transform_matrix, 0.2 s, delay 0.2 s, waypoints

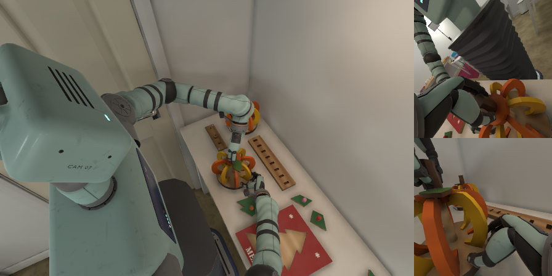R 388 131 30, -34 72 -61, 90 43 1, 27, tips 13 11 104, 13 66 106, 6 37 62. L 358 195 159, 0 1 -100, 61 79 0, 32, tips 12 -18 104, 20 -62 105, 5 -62 106. Base. Camera 132 -233 936, 17 57 -80, 91 -41 -10
right matrix: -0.271 0.901 -0.339 0.388 0.545 0.434 0.718 0.131 0.794 0.010 -0.608 0.030; gripper: 0.027; thumb: 0.013 0.011 0.104; index: 0.013 0.066 0.106; middle: 0.006 0.037 0.062
left matrix: -0.789 0.614 0.000 0.358 0.614 0.789 0.007 0.195 0.004 0.005 -1.000 0.159; gripper: 0.032; thumb: 0.012 -0.018 0.104; index: 0.020 -0.062 0.105; middle: 0.005 -0.062 0.106
base: 0.000 0.000 0.000

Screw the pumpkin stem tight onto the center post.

right matrix: -0.275 0.899 -0.340 0.386 0.551 0.437 0.711 0.131 0.788 0.008 -0.616 0.024; gripper: 0.032; thumb: 0.005 0.009 0.104; index: 0.010 0.070 0.106; middle: 0.006 0.037 0.061
left matrix: -0.960 -0.280 0.000 0.359 -0.280 0.960 0.004 0.197 -0.001 0.004 -1.000 0.158; gripper: 0.033; thumb: 0.012 -0.017 0.104; index: 0.020 -0.063 0.105; middle: 0.005 -0.063 0.106
